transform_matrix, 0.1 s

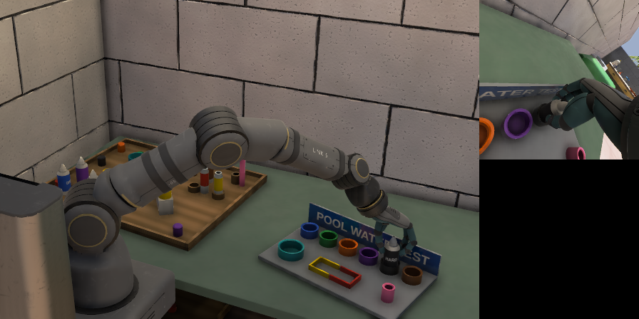R 456 -462 925, 1 -1 -100, 37 -93 1, 25, tips 13 20 104, 21 58 105, 5 58 105. Base. Camera -744 -634 1692, 82 36 -44, 41 -91 2
matrix: 0.928 0.371 0.015 0.456 0.372 -0.928 -0.009 -0.462 0.010 0.014 -1.000 0.925; gripper: 0.025; thumb: 0.013 0.020 0.104; index: 0.021 0.058 0.105; middle: 0.005 0.058 0.105
base: 0.000 0.000 0.000

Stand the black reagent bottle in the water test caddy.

matrix: 0.921 0.389 0.017 0.456 0.389 -0.921 -0.004 -0.462 0.014 0.010 -1.000 0.926; gripper: 0.028; thumb: 0.013 0.018 0.104; index: 0.021 0.060 0.105; middle: 0.005 0.060 0.105
